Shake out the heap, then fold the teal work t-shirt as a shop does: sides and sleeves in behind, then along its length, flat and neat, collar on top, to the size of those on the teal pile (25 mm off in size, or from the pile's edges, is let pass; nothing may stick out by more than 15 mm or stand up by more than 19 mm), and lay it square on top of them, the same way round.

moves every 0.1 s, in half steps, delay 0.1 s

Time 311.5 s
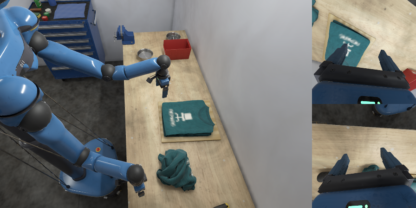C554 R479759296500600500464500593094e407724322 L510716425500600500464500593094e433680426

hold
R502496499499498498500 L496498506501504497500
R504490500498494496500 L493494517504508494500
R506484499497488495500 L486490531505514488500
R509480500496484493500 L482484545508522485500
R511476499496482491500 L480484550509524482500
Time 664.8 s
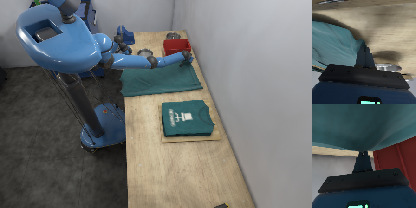C554 R585778573540571558418500557002e493724500 L451774563549587493511502599004e364773544

R505488493500506500500 L506462466492488484500
R505486488500506500500 L505462464491490486500
R504486485498508501500 L505464464489490487500
R507484483498510501500 L506464466489490487500
R507484483498510501500 L507466468489492487500
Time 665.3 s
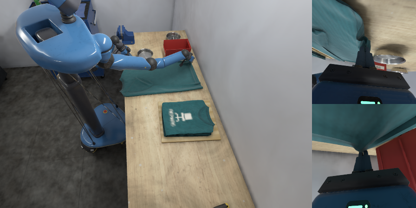C554 R586775570543572555422500562002e492727499 L453765554560579492501508600004e362774543

R506486484 L505472473491494491500
R503488488500504500500 L502480481495494494500
R501492493500504500500 L502488490496496495500
hold
hold
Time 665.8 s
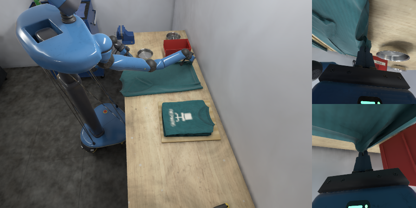C554 R588772567546572552425500566002e491729498 L454759549566575491497514599004e362774541

hold
R500500500
hold
R500498500 L499498498
R502488499498502501500 L498488496499498498500
R505474496498506501500 L496476493496498497500
R506462490498508501500 L497462486494496496500
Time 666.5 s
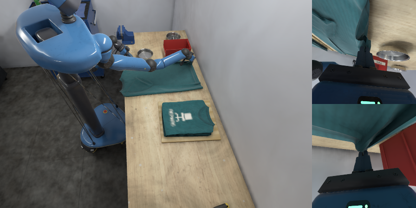C554 R588771567546573551425500567002e491729498 L454758549566574491497515599004e362774542

R506456486497510504500 L498454479491494495500
R507456479495514504500 L499454471489494496500
R507460472495518504500 L502458468490494498500
R506466466495518504500 L504462462488492499500
R508470461495518504500 L506466457488492499500
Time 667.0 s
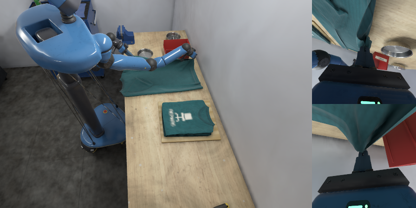C554 R590760562549575544434500575002e491728499 L454747542569571489492523597004e370772542

R507478463497516504500 L503476461490494498500
R504486471498512501500 L503484470493496499500
R501494484498506501500 L501492484
hold
hold
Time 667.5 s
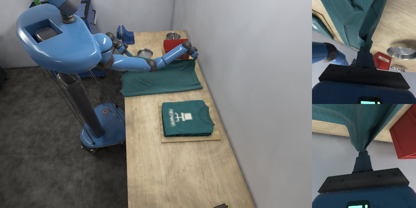C554 R591755554552578536443500582002e492728497 L455741534570570487487530595004e375770539

hold
R500498500
L499498498
R502498499
R502498499
